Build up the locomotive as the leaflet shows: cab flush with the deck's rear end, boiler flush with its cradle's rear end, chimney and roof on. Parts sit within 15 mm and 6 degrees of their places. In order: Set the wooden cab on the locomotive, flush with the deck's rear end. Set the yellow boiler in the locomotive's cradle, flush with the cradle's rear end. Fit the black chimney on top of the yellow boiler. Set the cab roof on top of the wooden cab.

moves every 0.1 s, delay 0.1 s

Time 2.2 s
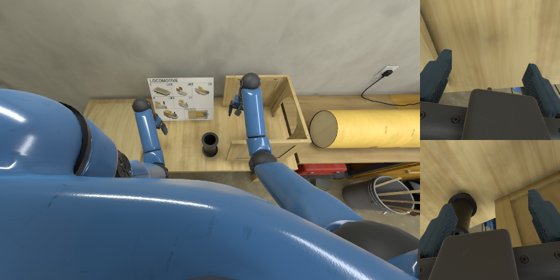C565 R540668364500600500596500473094e550633288 L424695356500600500596500473094e447650281

hold
R504499501501498500500 L504499502500503500500
R511497504502494499500 L509499506500506500500
R521495509503489498500 L518498511500512500500
R533492513504483497500 L528496517499519500500
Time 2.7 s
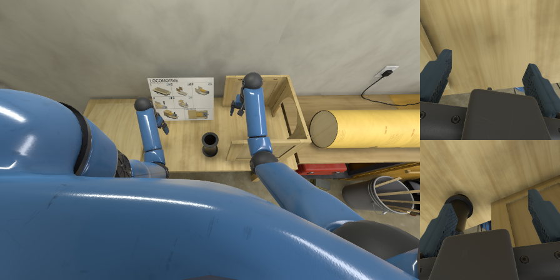C565 R544667365501600502598499479094e551633288 L427695358500600500594500466094e447650282

R544490515505477496500 L538494521499526500500
R552488517506473494500 L545493524499530500500
R555486517506471492500 L549492523499532500500
R557485515505470491500 L551490522499532500500
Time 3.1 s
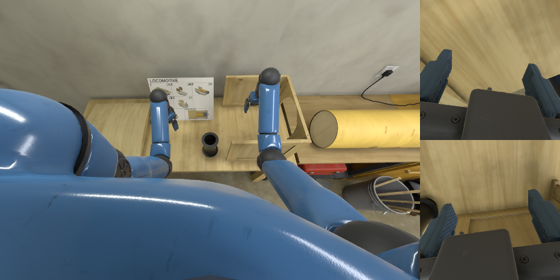C565 R564663372506599511599492515094e557632290 L444693367499600498572499431094e450648289

R557485512504470490500 L551488520500532501500
R557485509503470488500 L551487518500532501500
R557486506502470487500 L552486516499531501500
R558486504501470487500 L553485514500531501500
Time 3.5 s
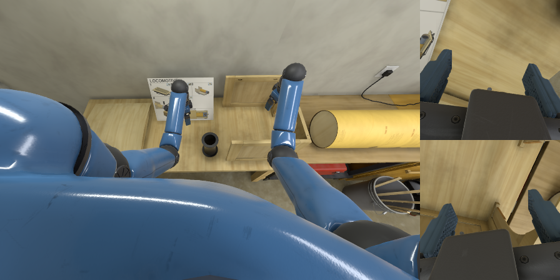C565 R590656377514597521579476557094e566629292 L467688376496600498530499405094e457644298

R559488501499470486500 L553484512500530501500
R560490499497470484500 L553482510500530502500
R559493496496471483500 L554480509501529502500
R558495492495472483500 L554479507501529502500
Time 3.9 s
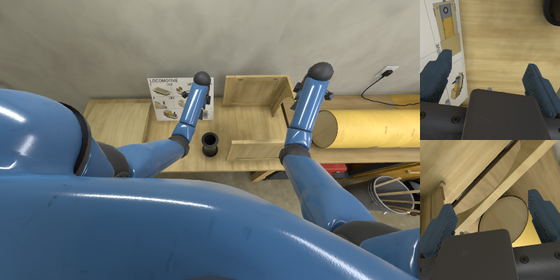C565 R616651378524593528538465585094e576627292 L491680381493600500483499402094e467639307

R558497489494472483500 L553477505502528502500
R558500486492473482500 L552476503502527502500
R557504482490474481500 L552475502502527502500
R555506479489474482500 L552474501502526502500
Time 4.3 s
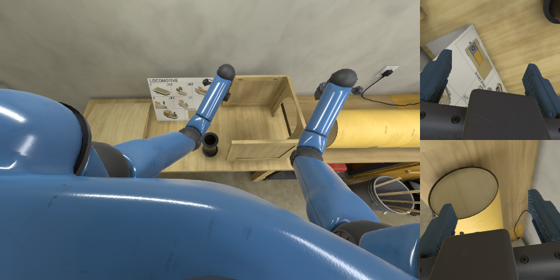C565 R643651373536588530490471595094e585626289 L515670384490599506443500418094e480632312

R549508479489477483500 L547475499503523502500
R542509480490480485500 L540478498503520501500
R531509483491485488500 L530483498502515501500
R520505489494490492500 L519488499501510501500
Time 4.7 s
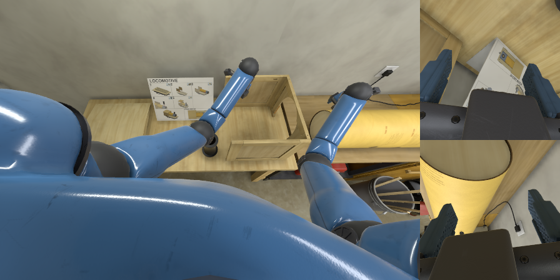C565 R664655364546583530454493589094e591627284 L535660384491599514418500442094e492624315

R509502494497495496500 L509493500500506500500
R502501498
R500500500500500499500
hold
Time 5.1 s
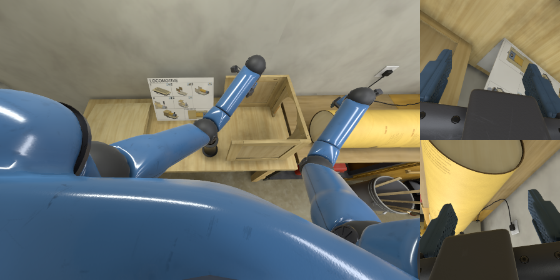C565 R668656361549582530448500586094e593628282 L539657383491599514414500449094e496621315

L500500499
B500499501
B498496505
B496491509
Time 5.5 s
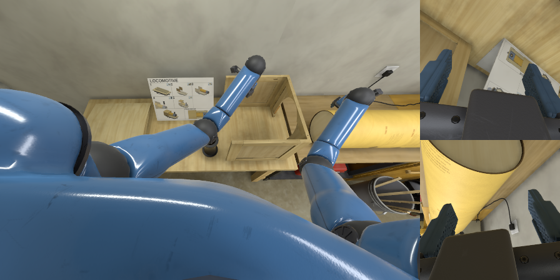C565 R668656362549582530448500586094e593628282 L539657383491599514414500448094e495621315

B495487514
B494483518
B492479522
R501500499 B490475526
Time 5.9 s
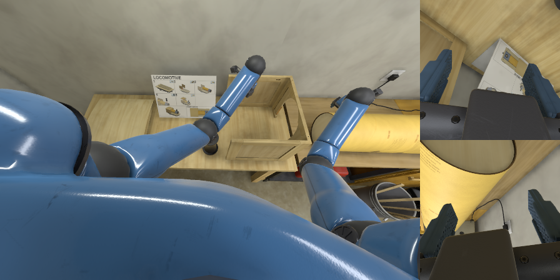C565 R668656361549582530448500586094e593628282 L539657383491599514414500448094e496621316

B489472531
B489469534
B488466537
B487463541
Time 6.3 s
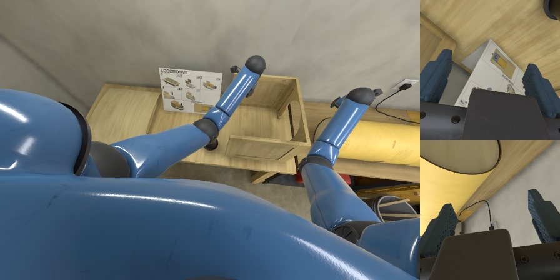C565 R668656362549582530448500586094e592628282 L539657383491599514414500448094e495621317

B485460544
B485457545
B484455547
B484454549
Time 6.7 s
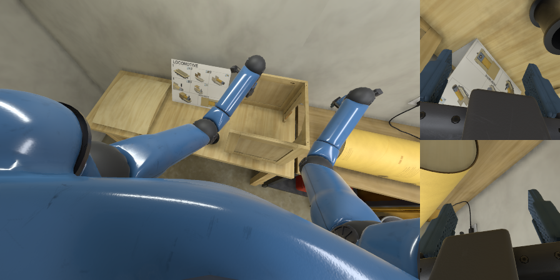C565 R668656362549582530448500586094e592628282 L539657383491599514414500448094e495621317

B483453551
B484453552
B483452552
L500500501 B483452552
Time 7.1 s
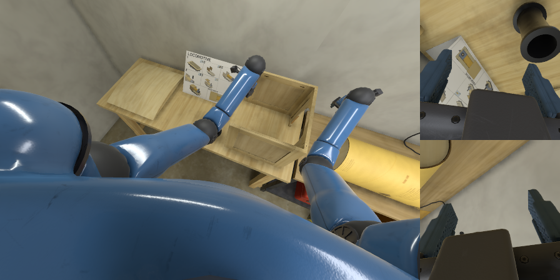C565 R668656362549582530448500586094e592628282 L539657383491599515414500448094e495621317

R500500500 B483452552
B484452551
B484453550
B484455548
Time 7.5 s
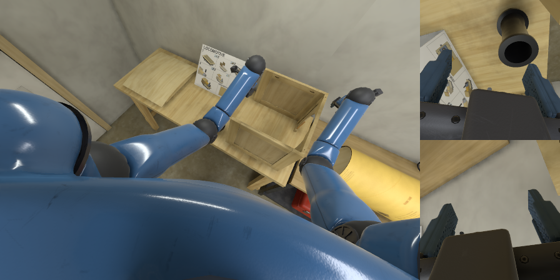C565 R668656362549582530448500586094e592628282 L539657383491599515414500448094e495621317

B484457547
B485459544
B486462542
B487464539
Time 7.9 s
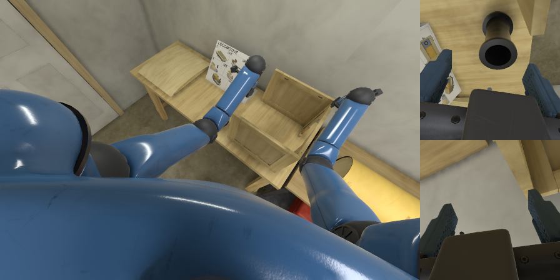C565 R668656362549582530448500586094e592628282 L539657383491599515414500448094e495621317

B488467536
B489470532
B490474529
B491478525
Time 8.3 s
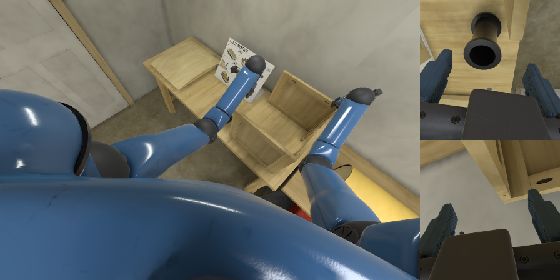C565 R668656362549582530448500586094e592628282 L539657383491599515414500448094e495621317

B493481520
B495485516
B496489512
B497494507
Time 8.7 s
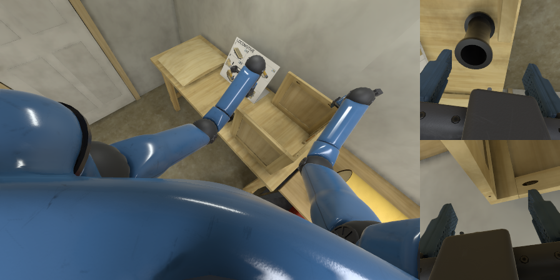C565 R668656362549582530448500586094e592628282 L539657384491599515414500448094e495621316

B498497503
B498494504
B494486509
B490476515
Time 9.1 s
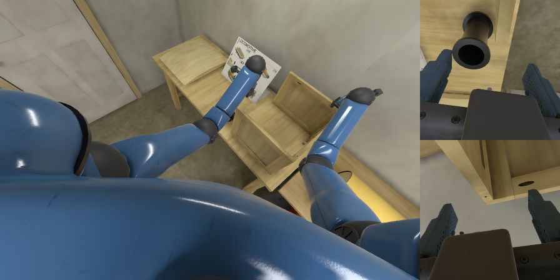C565 R668656361549582530448500586094e593628281 L539657383491599514414500448094e496621315

B487467520
B486462523
B486462524
B487465522
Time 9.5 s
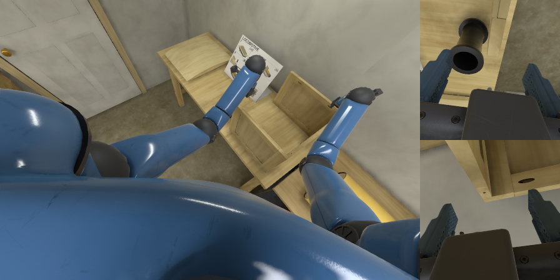C565 R668656362549582530448500586094e591628283 L539657384491599514414500448094e494621317

B489470519
B492478515
B495489509
hold
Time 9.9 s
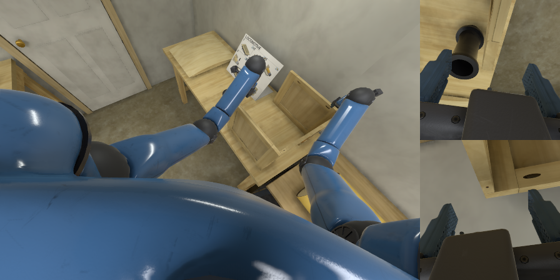C565 R667656362549582530448499586094e591628283 L538657384491599515414500448094e494621316

hold
hold
hold
hold
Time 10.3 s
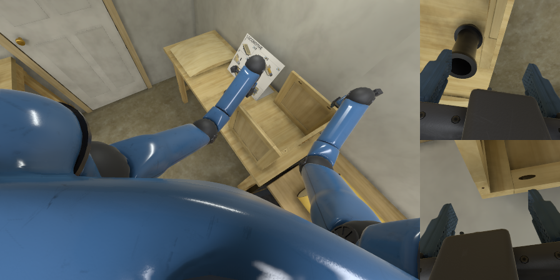C565 R668656361549582530448500586094e594628282 L539657383491599514414500448094e496621315

hold
R502503498 L502502499 B500500500
R501506498 L501506499
R500510497 L500510499
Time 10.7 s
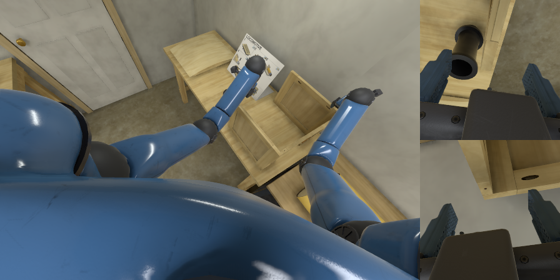C565 R668657361549582530448500586094e592628282 L539658383491599515414500448094e495621316

R500513496500501500476 L501514499500501500476
R502517496 L502517499
R503520497500500500466 L502520499501500500466
R502521497 L502520499
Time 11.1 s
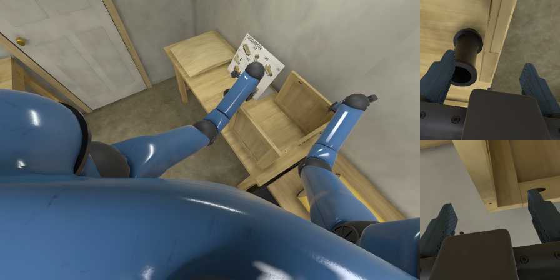C565 R669664360549582529449500586094e593630280 L540665383491599515414500449078e496622314

R500519499500500500464 L501519499500500500482
R499517500 L500516500
R499514500500500500460 L499514500500500500460
R499509500500500500460 L499510500500500500460
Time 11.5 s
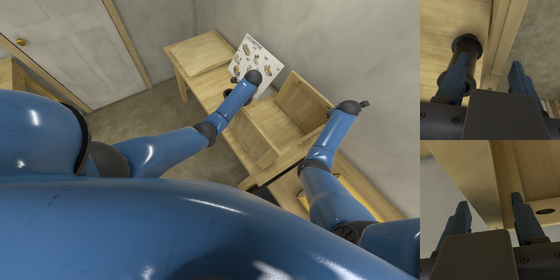C565 R669673359549582529449500586047e591631279 L540673383491598515414500449046e495624313

R500505500500500500460 L500506500500500500461
R500503499
hold
hold
hold
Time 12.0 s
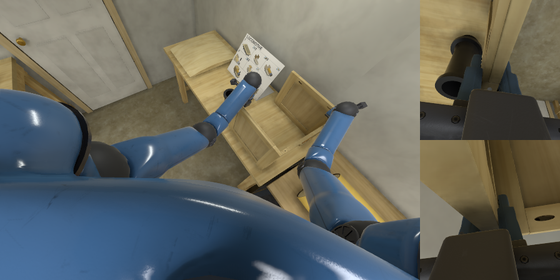C565 R669674360549582529449500586022e592631279 L541675383491598515414500449023e495624313

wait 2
R500501498 L500500499
R501498498 L500497499
R501492499 L500490499
R501484499 L500483500
R501476499 L500477500
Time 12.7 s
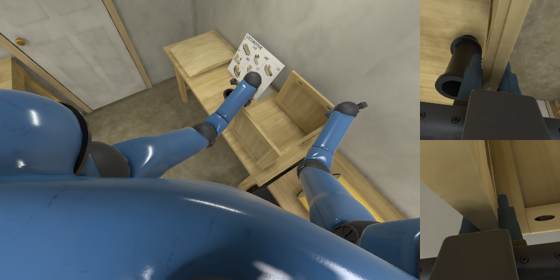C565 R669674359549582529449500586022e591631278 L540674382490598514414499449023e494624312

R499475499 L498477499
R498479498 L498481499
R498483499 L498487499
R499489499 L499491499
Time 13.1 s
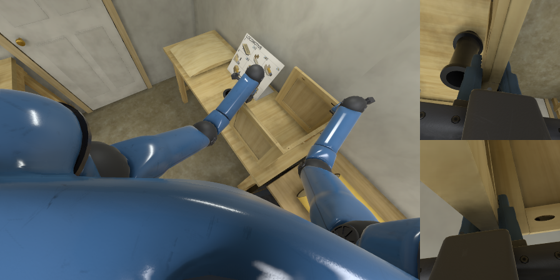C565 R669666359549582529449500586022e592630279 L540666382490598514414499449023e495623313

hold
hold
L499498499
hold
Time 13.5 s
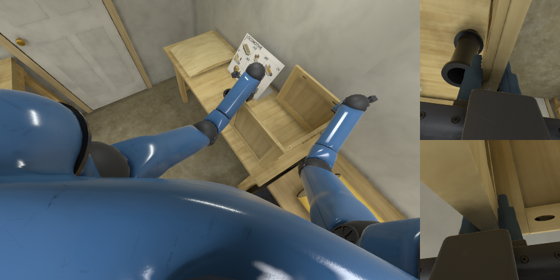C565 R669664359549582529449500586022e592630279 L540664382491598515414499449023e495622313

hold
B499501500
B495504499
B490508497
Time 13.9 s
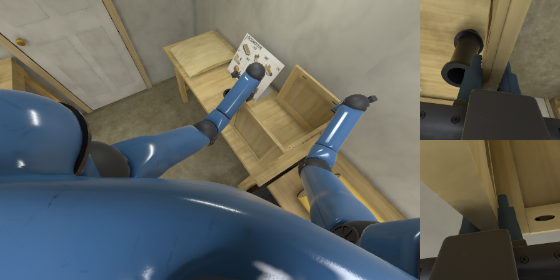C565 R669664359549582529449500586022e592630279 L540665382491598515414499449023e495622313

B484513495
B479517493
B474521492
B470524491
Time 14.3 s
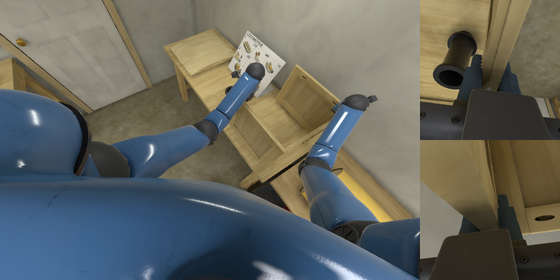C565 R668664359549582529449500586022e592630280 L540665382491598514414499449023e495622314

B466527490
B463530488
B460533487
B457535487
